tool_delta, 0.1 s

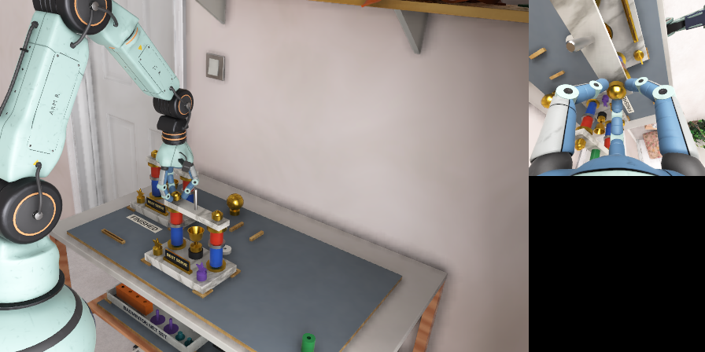R -203 555 1092, 0 100 1, -100 0 3, 27, tips 0 -22 146, 19 11 146, -18 11 147. Base. Camera 754, 3 41 91, 100 -6 0

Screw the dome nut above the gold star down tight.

R500500500500500498483t500504500i496498499m504497498 B500500500
